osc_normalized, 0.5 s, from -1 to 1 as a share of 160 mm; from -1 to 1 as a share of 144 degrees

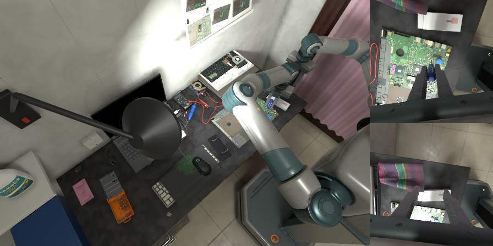R 496 -347 148, 0 0 -100, -100 1 0, 60. L 475 -161 114, 0 0 -100, -93 -36 0, 19. Base. Camera 252 577 1131, 39 -27 -88, -65 -76 -5

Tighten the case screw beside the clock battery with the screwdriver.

[0.000, 0.000, 0.000, 0.000, 0.000, 0.000, 0.06, -0.018, 0.005, 0.000, 0.001, 0.002, -0.420, 1.00, 0.000, 0.000, 0.000]
